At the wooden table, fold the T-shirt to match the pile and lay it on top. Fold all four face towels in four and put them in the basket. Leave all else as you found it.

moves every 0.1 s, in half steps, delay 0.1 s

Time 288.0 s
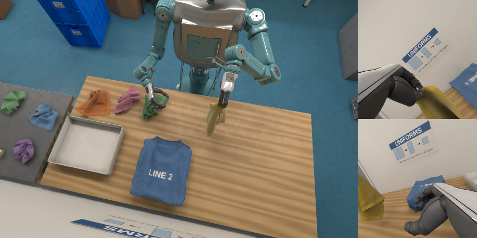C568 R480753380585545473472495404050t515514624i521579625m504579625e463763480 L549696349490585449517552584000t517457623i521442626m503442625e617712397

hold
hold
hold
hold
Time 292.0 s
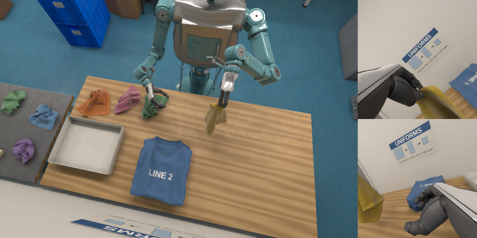C568 R480753380585545473472495404050t515514624i521579625m504579625e463763480 L549696349490585449517552584000t517457623i521442626m503442625e617712397

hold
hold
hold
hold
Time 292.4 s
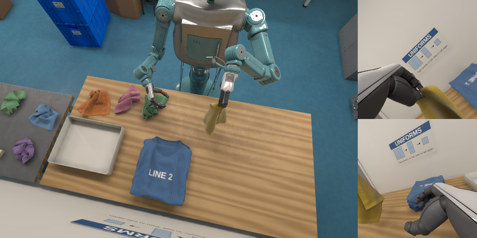C568 R480753380585545473472495404050t515514624i521579625m504579625e463763480 L549696349490585449517552584000t517457623i521442626m503442625e617712397

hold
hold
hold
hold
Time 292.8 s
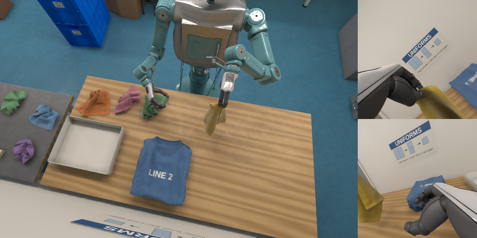C568 R480753380585545473472495404050t515514624i521579625m504579625e463763480 L549696349490585449517552584000t517457623i521442626m503442625e617712397

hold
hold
R510498508500506498500i500499500e500502520
R524496516499514496500t500501500i500499500e506506540
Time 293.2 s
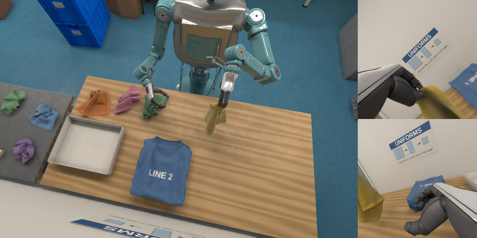C568 R480753380585545473472495404050t515514624i521579625m504579625e463763480 L549696349490585449517552584000t517457623i521442626m503442625e617712397

R539496523496524493500t500505500i500497500m500499500e525510556
R548494527496530491500t500502500i500498500m500498500e549512564
R554490528494532489500t500505500i500497500e570510564
R551490522494530489500t500499500i500499500e572504555
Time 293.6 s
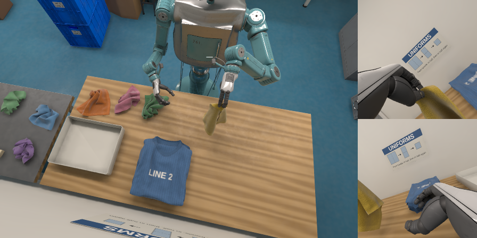C568 R489751385581540457455496411045t515517624i521577625m504578625e468765491 L549696349490586449517552584000t517457623i521442626m503442625e617712397

R531494514496518493500e520498537
Ri500501500e459492518
R500500500t500499500e428490506
R500500498500500500500e425486503
